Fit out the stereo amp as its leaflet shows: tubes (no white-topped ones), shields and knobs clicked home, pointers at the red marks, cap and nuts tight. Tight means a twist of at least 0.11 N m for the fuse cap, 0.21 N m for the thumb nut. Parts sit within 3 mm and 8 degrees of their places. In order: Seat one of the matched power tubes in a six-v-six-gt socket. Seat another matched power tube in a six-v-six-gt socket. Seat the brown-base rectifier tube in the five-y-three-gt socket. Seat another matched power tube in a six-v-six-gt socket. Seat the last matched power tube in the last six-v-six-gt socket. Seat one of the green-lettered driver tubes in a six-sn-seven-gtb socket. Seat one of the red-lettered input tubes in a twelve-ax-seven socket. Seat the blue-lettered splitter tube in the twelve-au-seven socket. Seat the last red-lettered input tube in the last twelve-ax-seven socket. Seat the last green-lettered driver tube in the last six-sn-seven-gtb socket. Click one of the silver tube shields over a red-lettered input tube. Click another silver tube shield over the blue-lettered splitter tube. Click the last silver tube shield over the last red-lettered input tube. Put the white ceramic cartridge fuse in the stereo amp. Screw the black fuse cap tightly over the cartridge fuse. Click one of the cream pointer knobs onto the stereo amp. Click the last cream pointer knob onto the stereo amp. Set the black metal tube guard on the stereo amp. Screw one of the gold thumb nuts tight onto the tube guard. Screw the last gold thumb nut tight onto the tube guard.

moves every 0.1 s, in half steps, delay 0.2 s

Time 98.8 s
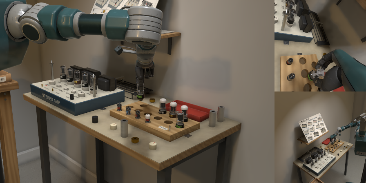C518 R500604596500600501498499600020t514528624i524563626m506562625r490540559l480538555e501530493

R421456562500506500500e513568561
R419460561500508498500
R416462563500508498500
R416466563500506500500
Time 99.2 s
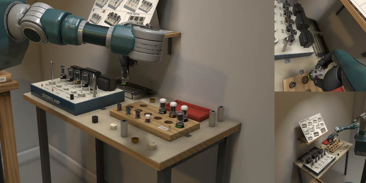C518 R486595608500600500502500600020t514528624i524563626m506562625r490540559l480538555e504545503

R414470563500506500500
R415474561500508500500
R413478561500508500500
R413482561500506500500
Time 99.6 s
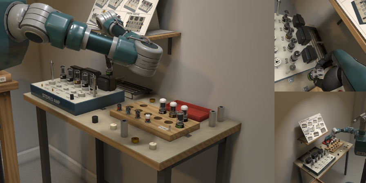C518 R466587623501600500508500600020t514528624i524563626m506562625r490540559l480538555e503559525

R411486561500506500500
R409490560500508500500
R409496560500508500500
R409500560502506500500
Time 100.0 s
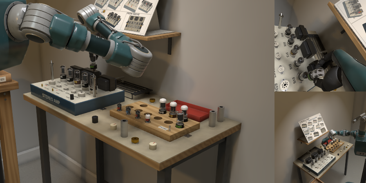C518 R447583636501600500513500599020t514528624i524563626m506562625r490540559l480538556e496567551

R409504559502506500500e438504587
R409508559500508500500e435500583
R409512559500508500500e427502576
R407516556502506500500e424502568
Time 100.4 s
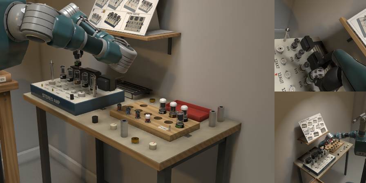C518 R430583648501600500518499598020t514528624i524563626m506562625r490540559l480538556e483569573

R409520555502506500500
R411522555502506500500
R413528555502506500500
R418534549502506500500
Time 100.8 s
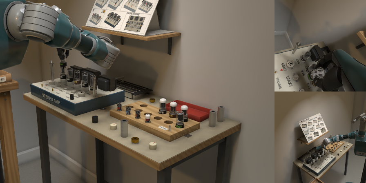C518 R408587662501600500524500597020t514528624i524563626m506562625r490540559l480538556e466569588

R439538535
R464536521500502502500
R485522507
hold
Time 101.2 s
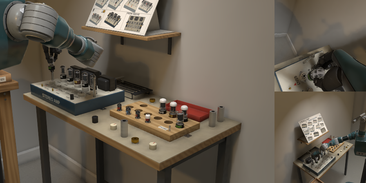C518 R393595671501600500527499596020t514528624i524563626m506562625r490540559l480538556e450570596

R500500498502500500500
hold
R498502500500502500500
R500510500500508502500
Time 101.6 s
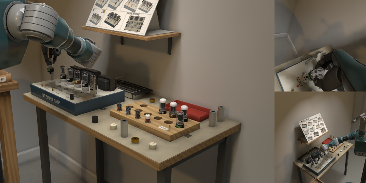C518 R392596672500600501527499596020t514528624i524563626m506562625r490540559l480538556e448572596

R502520502500514504500e496504500
R504528502500514504500
R502528502500510502500
R500526500
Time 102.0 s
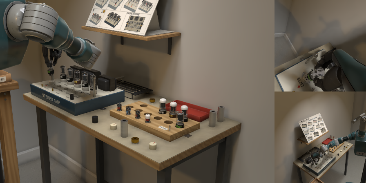C518 R392599672498600500534500594020t514528624i524563626m506562625r490540559l480538556e448572596

R498518500
R498510498
R498506498
R500504498
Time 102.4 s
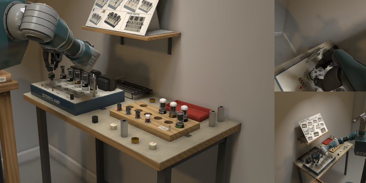C518 R393604673498600500537501593020t514528624i524563626m506562625r490540559l480538556e447574595

hold
R498502498
hold
R498502498
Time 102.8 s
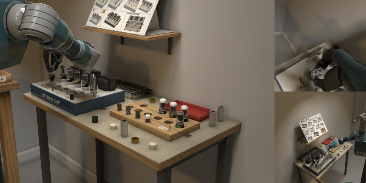C518 R393605673498600500537500593020t514528624i524563626m506562625r490540559l480538556e447575594

R498502500
hold
R498500498
hold
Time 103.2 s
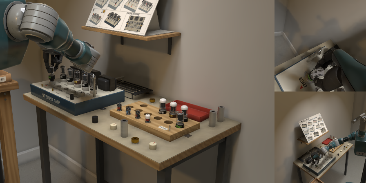C518 R393606673498600500537500593020t514528624i524563626m506562625r490540559l480538556e447575594

hold
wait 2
R500500498
hold
hold
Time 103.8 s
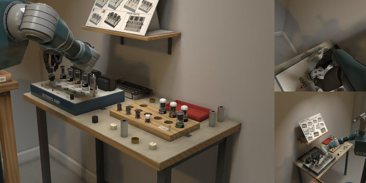C518 R393606673498600500537500593020t514528624i524563626m506562625r490540559l480538556e447575594

R498498498
hold
hold
R500502498t501512497i499493498m500497499r500501506l499502503
R498506498t503523493i498488496m500492497r500501504l499502501
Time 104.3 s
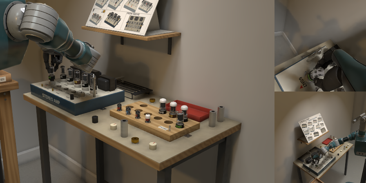C518 R393606673498600500537500593020t514528624i524563626m506562625r490540559l480538556e447576594

R498508498t504533488i497483494m499486494r499502500l500501499
R498508498t505534487i496482493m499485493r500500497
R498510498r500500497l501501498
R498510498t505534486i496481493m499484493r500500497l501501498
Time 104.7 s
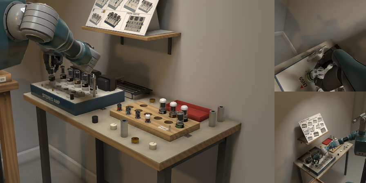C518 R393607673498600500537500593020t514529624i525563626m506563625r490541562l479539556e447576594

R498510498
R500514498t506537484i496479492m500483492r500501497l500500498
R500518498l500500498
R500522498l500501498
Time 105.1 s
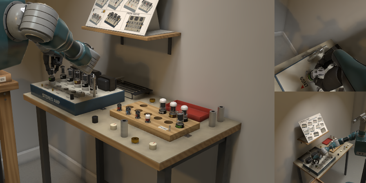C518 R393608673498600501537500593019t514529624i524563626m505562625r490541559l479540554e447577594

R500524498r499501499
hold
hold
R500512496t502520494i499490497m499492497
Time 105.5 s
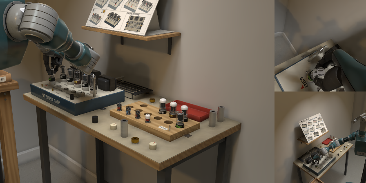C518 R393609673498600502537499593020t514528624i524563626m507563625r490542557l479541551e447577593

R500504496t500501500i500499500m500499500r501500500
R500502498t500499500i500501500m500501500
R500498496t500499500i499502500m500502500
R498478496t500499500i499502500m500502500
R500454496t500498500i499502500m500502500
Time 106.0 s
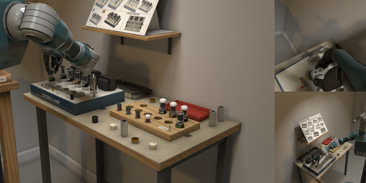C518 R393609673498600500537500593023t514526625i524564626m507563625r491542557l479541551e447577594

R513432487500498500500t500493499i500508499m500508500r499499502l500500502e521472508
R528426472500496500500t501494499i500508499r499498506l500499503e540472499
R552438456500492500500t501497500i500505499l501497504e562484481
R567458441500488500500i500501500l500499505e577498462
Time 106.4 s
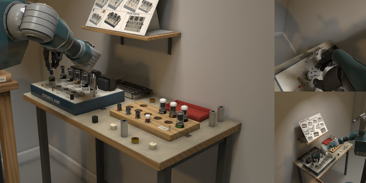C518 R394600672498600500536501593030t514523625i523568626m507568625r491542557l479541552e449574595

R578474432500488500500r500500502e583504449
R578482430500488500500r500500502l500500503e583504439
R578486432498488498500r500500502
R578490432498486498500r500500502
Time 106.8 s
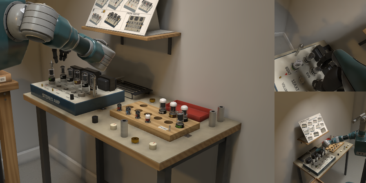C518 R408590660498600501530500596039t515520624i523573625m506573625r490540563l478539557e464572588

R578494430498486500500r500500502
R578496430500488500500
R578500430500488498500
R576504432498486498500
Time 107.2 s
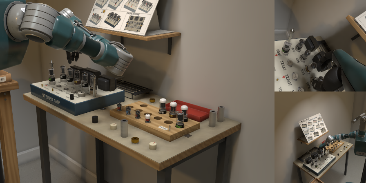C518 R426588646498600500520500598038t515520625i524573625m506573625r490540565l479539559e481573572

R576508432498486500500e560476387
R576514432500486500500e552468378
R576522432500486500500
R572528434500486498500
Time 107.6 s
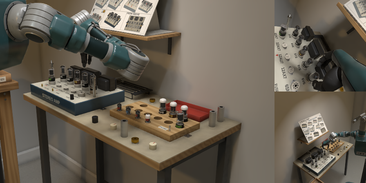C518 R441589633499600500512500599038t515520625i524573625m506573625r490540566l479539559e495570549

R570536436500486498500
R568542435500486498500
R566548437498488500500
R563552439500488500500
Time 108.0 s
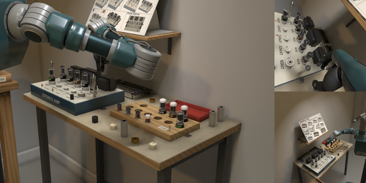C518 R460595618499600500500500600038t515520625i524573625m506573625r490540566l479539559e503561522

R559560443500488498500
R551562448500488498500
R535556465500492500500
R518546479500496500500
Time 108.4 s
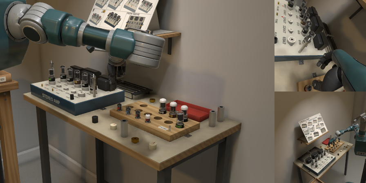C518 R473605606500600500492500600038t515520625i524573625m506573625r490540566l479539559e503548503

R505526490
hold
R496500498
hold
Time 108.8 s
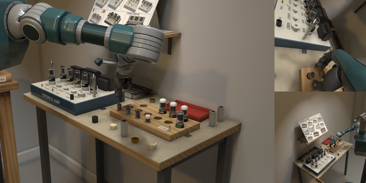C518 R480617600500600500487500599038t515520625i524573625m506573625r490540566l479539559e503544499

hold
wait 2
R496498502
hold
hold
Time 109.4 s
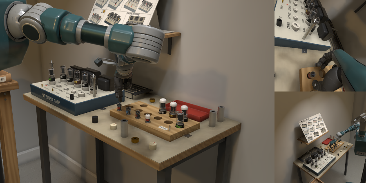C518 R480617599500600500487500599038t515520625i524573625m506573625r490540566l479539559e503544499

hold
R496522500500498500500t500502500i500499500
R496546502t501510498i500495499m500496499r500500499
R498552500t500503500i500498500m500498500r501500500
R498544500t500507499i500497500m500497500r500500499
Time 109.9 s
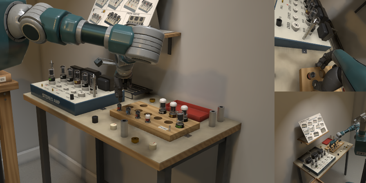C518 R480619600500600500486500599038t515520625i524573625m506573625r490540566l479539559e503545499

R496526498t501515496i499492498m500493498r500500497l500501498
R496508498500500498500t500497500i500501500m500500501r500500501l500500501
Ri500503501m500502501
R498498500r500500502
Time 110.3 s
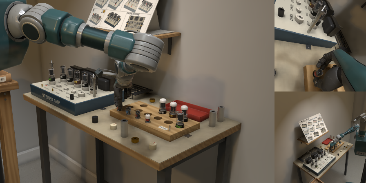C518 R480628600499600500486500599022t515531623i523567625m506568624r490540565l479539559e502550501

Rt500496501
hold
Rt500502501i500497500m500498500
Rt500505500i500494500m500495500
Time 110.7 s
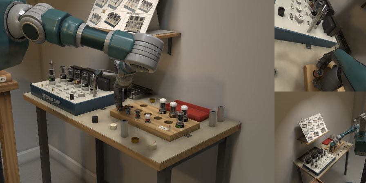C518 R480628600500600500486500599032t515523624i523570626m506570625r490540566l478539560e502551501

Rt500506500m500495500
Rt500506500i500494500m500495500
Rt500505500i500494500m500495500
Rt500504500i500494500m500495500
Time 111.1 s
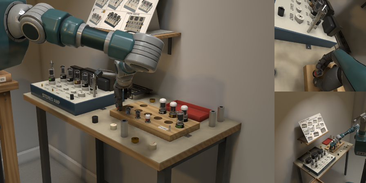C518 R480628600500600500486500599024t515527624i523565626m506566625r490540566l478539560e502551501

Rt500505500i500494500m500495500
Rt500500499i500499500m500495500
Rt500507498i500495498m500498499l500500499
Rt502519494i498490496m499493496r500500497l501501498
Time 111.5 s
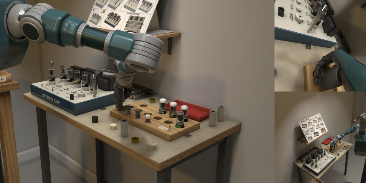C518 R480628600500600500486500599015t515531625i524560626m506561626r490540566l478539560e502551501

Rt503525491i498488495m499491495l501500497
Rr500500497l501501497
Rt503524491i498487495m500490495r500500497
Rr500500497l500500498
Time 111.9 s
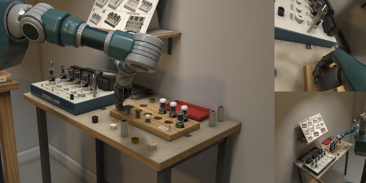C518 R480628600500600500486500599012t515532624i524559626m506559625r490540564l479539558e502551501

Rt503524491i497486495r500500497l500500498
Rr500500497l500500498
Rl500501498
Rr500501498l502498500
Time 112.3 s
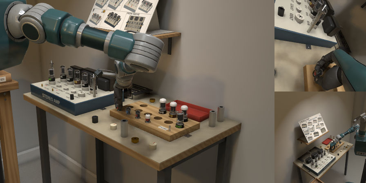C518 R480628600500600500486500599011t515533624i525559626m507559625r490540561l479540555e502551501

hold
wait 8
R496474500
R496448502
R489426515
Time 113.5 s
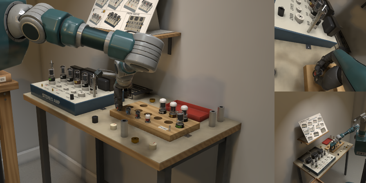C518 R480628600500600500486500599011t515533624i525559626m507559625r491541558l480538554e502551501

R479416532500502500500
R468416549500506498500
R459424561500506498500
R454432566500506498500e504548575
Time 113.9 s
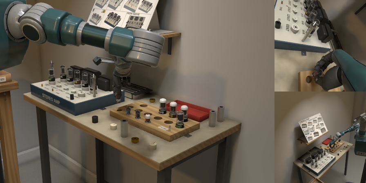C518 R478614603500600500486500599011t515533624i525559626m507559625r491541558l480538554e503548501

R450438570500506498500e501546588
R444444570500508498500e496544598
R436452569500508498500
R428462566500508498500
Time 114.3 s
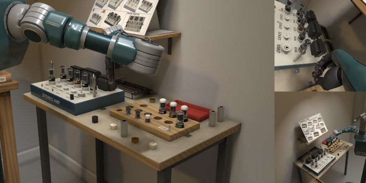C518 R469599617502600500491500600011t515533624i525559626m507559625r491541558l480538554e503558517

R422470566500508500500
R418480563500506500500
R413490559500506500500
R409500555500508500500
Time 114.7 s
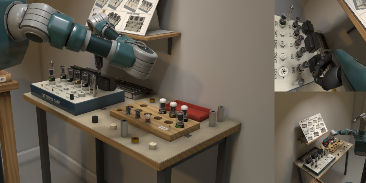C518 R454590632503600500497500600011t515533624i525559626m507559625r491541558l480538554e499566542

R409506553502508500500
R409514551502506502500
R410522549500506502500
R410530547500506502500e438516565
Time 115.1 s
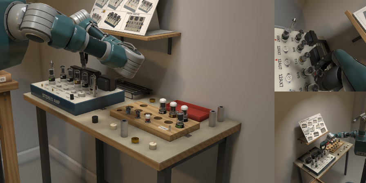C518 R438589643503600499501501600011t515533624i525559626m507559625r491541558l480538554e488571563

R410534545502506502500e437514559
R414538543502506500500
R423544538502506500500
R444544525
